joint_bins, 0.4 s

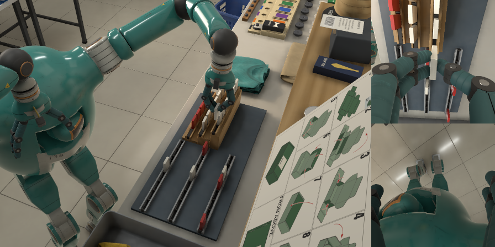R joints 143 65 -60 131 136 -96 -156, 256 -96 248, 0 -1 -100, -15 -99 1, 126, tips 0 -75 145, 12 74 147, -12 74 147. L joints 149 97 -109 102 -67 95 54, 459 373 185, -2 -1 -100, 93 37 -2, 3, tips 0 11 145, 12 -9 146, -12 -9 147. Torso joints 390. Camera 992 -318 963, -50 51 -70, 72 70 0

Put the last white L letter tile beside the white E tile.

128 128 128 128 128 128 128 255 128 128 128 128 128 128 128 128 128 119 130 126 135 124 117 129 0 128 128 128 128 128 128 128 128 128 128
